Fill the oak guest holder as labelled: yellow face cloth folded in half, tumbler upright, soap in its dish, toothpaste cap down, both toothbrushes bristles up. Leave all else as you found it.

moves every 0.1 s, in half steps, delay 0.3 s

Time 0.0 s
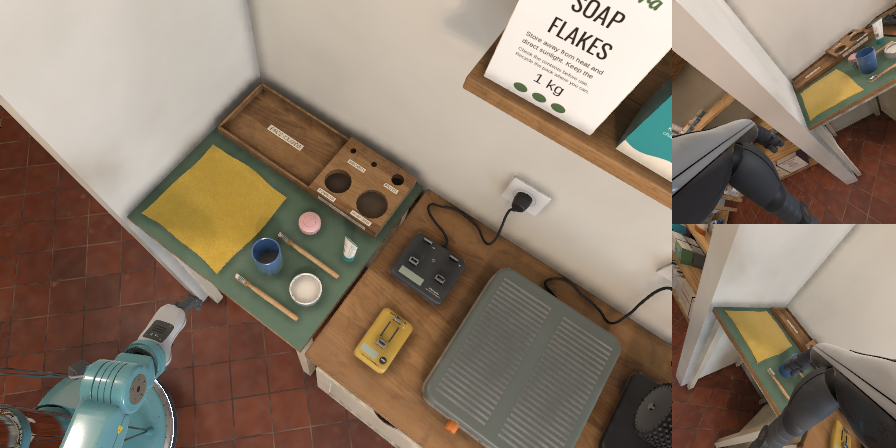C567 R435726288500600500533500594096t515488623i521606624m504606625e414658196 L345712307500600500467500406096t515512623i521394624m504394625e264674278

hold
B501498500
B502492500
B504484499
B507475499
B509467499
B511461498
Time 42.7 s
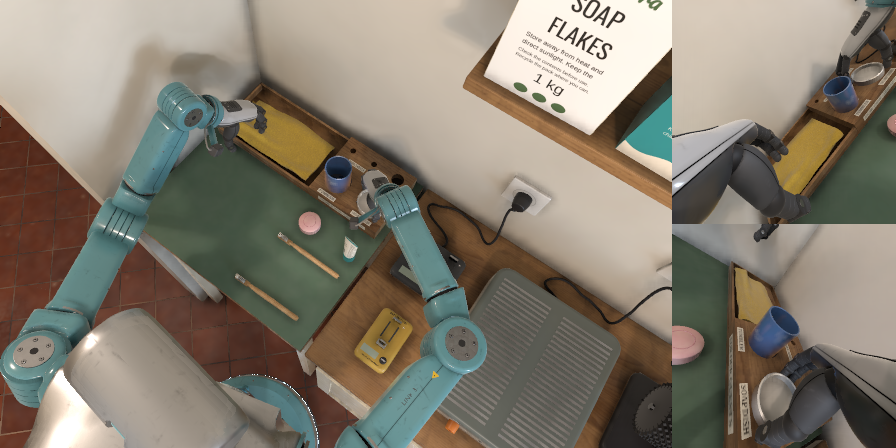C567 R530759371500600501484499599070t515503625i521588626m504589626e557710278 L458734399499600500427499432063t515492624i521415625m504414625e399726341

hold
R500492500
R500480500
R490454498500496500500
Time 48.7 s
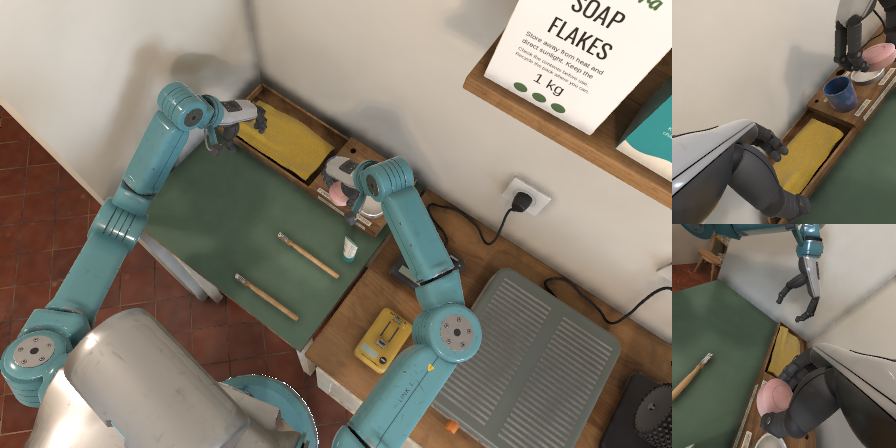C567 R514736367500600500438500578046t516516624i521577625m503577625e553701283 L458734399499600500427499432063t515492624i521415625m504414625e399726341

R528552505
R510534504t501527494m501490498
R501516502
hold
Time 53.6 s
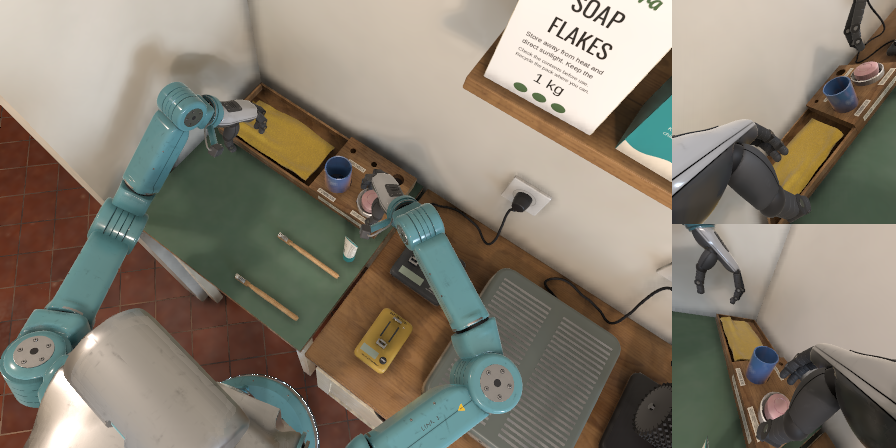C567 R526738359470595512503488599066t515506625i521587625m504588626e569706263 L458734399499600500427499432063t515492624i521415625m504414625e399726341

R481504456499550524500
R481504456501548523500
R485506459500546522500
R485510465501538517500
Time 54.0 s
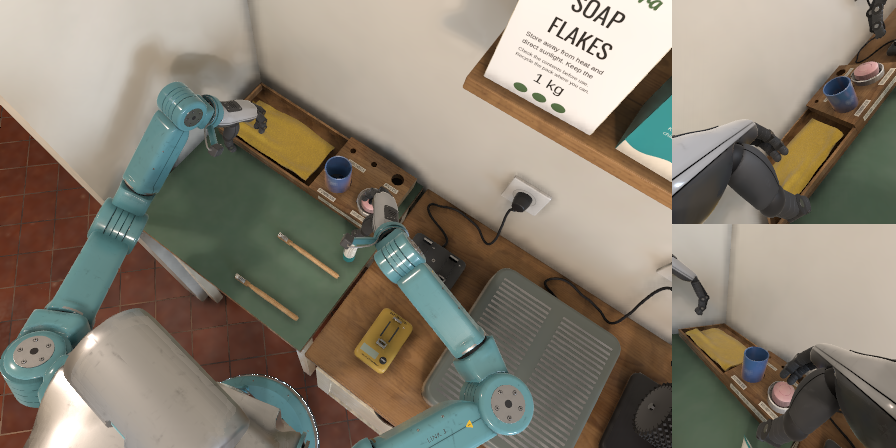C567 R522736351462589526540491591066t515506625i521587625m504588626e572708256 L458734399499600500427499432063t515492624i521415625m504414625e399726341

R489516479500524511500e497506503
R494518492498510505500
R499512498
hold
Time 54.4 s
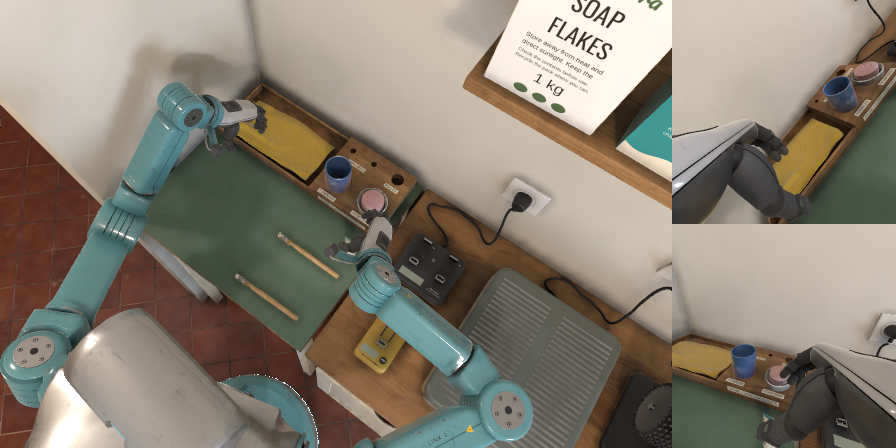C567 R518737342460582540569498573066t515506625i521587625m504588626e572711254 L458734399499600500427499432063t515492624i521415625m504414625e399726341

R500500500500500500500
hold
hold
R500508500t500503500i500496500m500496500
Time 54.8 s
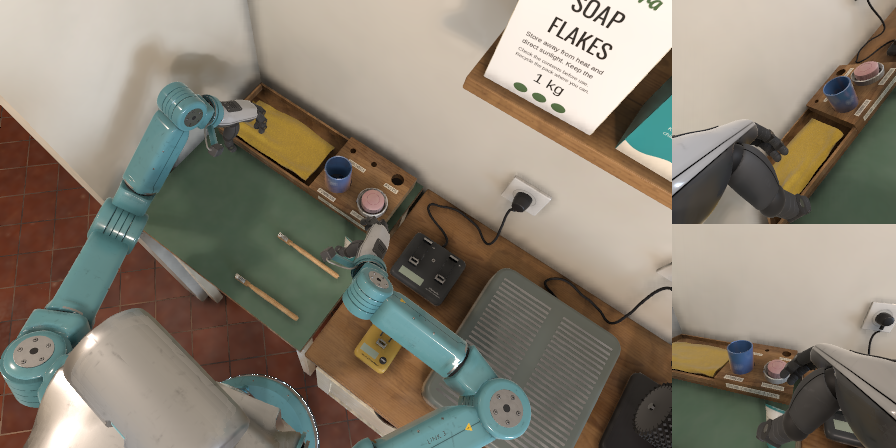C567 R518740341460582542572500569066t515506625i521587625m504588626e572712254 L458734399499600500427499432063t515492624i521415625m504414625e399726341

R500518500t500508500i500491500m500490500
R500524500t500511500i500488500m500488500
R500528500t500510500i500488500m500488500
R498534501t500510500i500495500m500494500
R498540501t500503500i500496500m500496500
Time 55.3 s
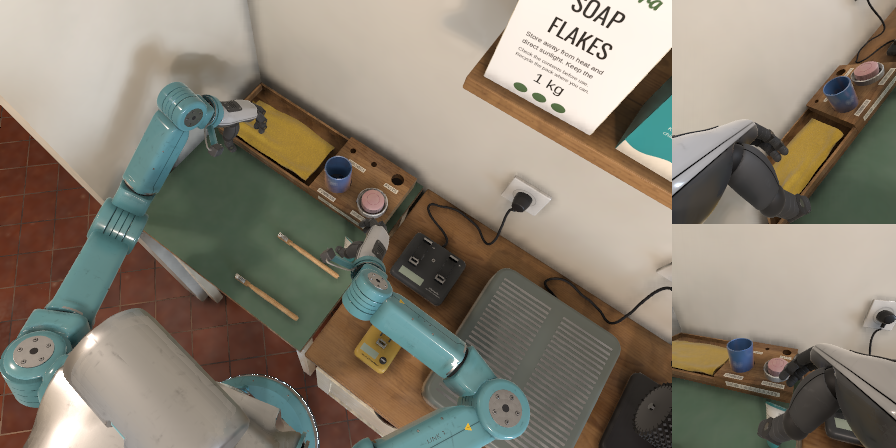C567 R518742341460582542572500570056t515511625i521581625m504582626e572713254 L458734399499600500427499432063t515492624i521415625m504414625e399726341

R500536500t500503500
R500528500t500501499i500497499m500498499
R500522500t501508498i500494499m500496499
R500520500t500502500i500499500m500499500
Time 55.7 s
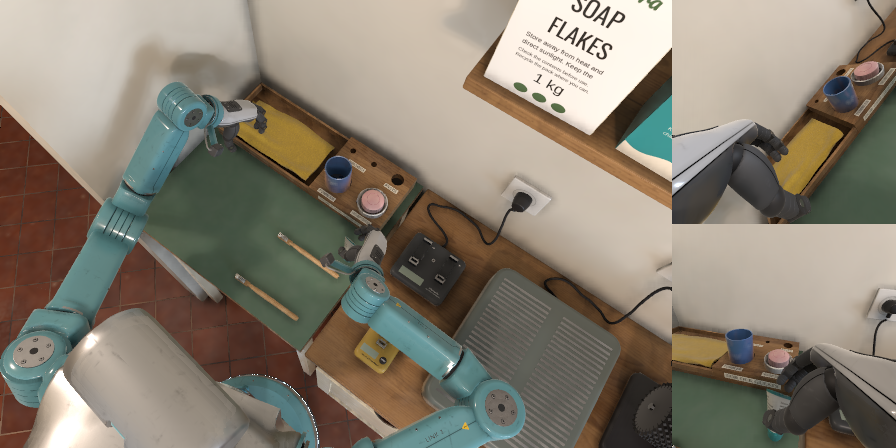C567 R517750341460582541572500570038t515520625i521573625m504573626e571716253 L458734399499600500427499432063t515492624i521415625m504414625e399726341

Rt500505500i500497500m500498500
R500504500t500498501i500503501m500502501
Rm500501500
hold
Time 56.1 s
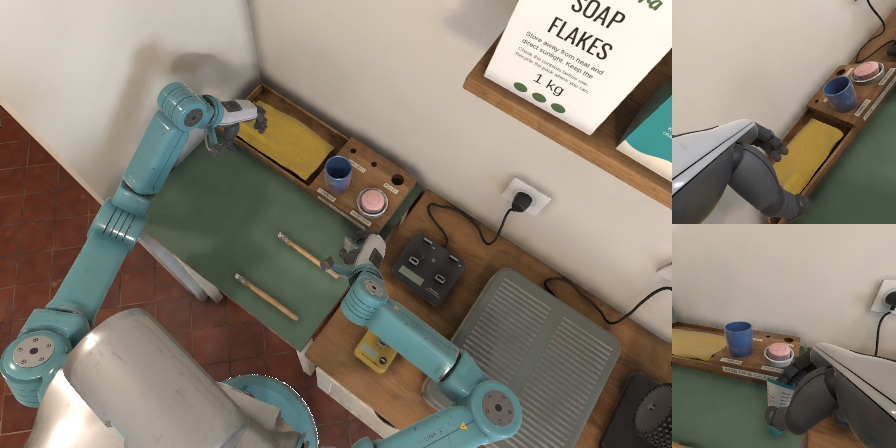C567 R517754341460582541572500570030t515524624i521569625m504570625e571719252 L458734399499600500427499432063t515492624i521415625m504414625e399726341

Rt500503500i500497500m500497500
Rt500505500i500494500m500495500
Rt500505500i500494500m500495500
Rt500505500i500494500m500495500
Rt500504500i500494500m500495500
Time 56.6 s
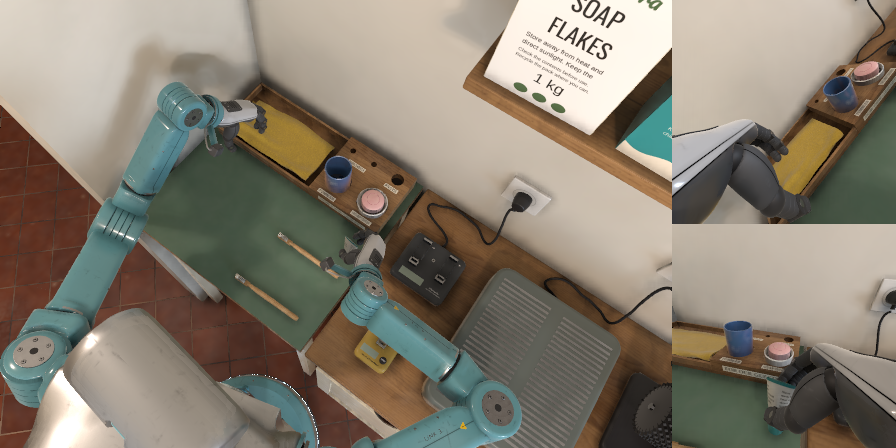C567 R517755341460582542572500570030t515525624i521569626m504570625e571719252 L458734399499600500427499432063t515492624i521415625m504414625e399726341

Rt500504500i500494500m500495500
Rt500504500i500494500m500495500
Rt500504500i500493500m500495500
Rt500504500i500493500m500495500
